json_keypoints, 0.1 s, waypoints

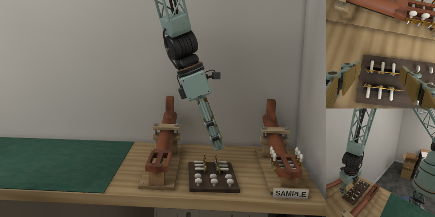R 668 561 114, 37 2 -93, 5 -100 0, 94. Camera 632 -880 513, -10 97 -20, 99 10 1
{"arm": {"points": [623.3, 558.7, 225.3, 664.9, 617.4, 113.7, 670.2, 503.6, 113.9]}}

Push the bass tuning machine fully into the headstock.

{"arm": {"points": [624.2, 559.1, 214.3, 665.5, 618.6, 103.0, 671.3, 504.8, 102.6]}}
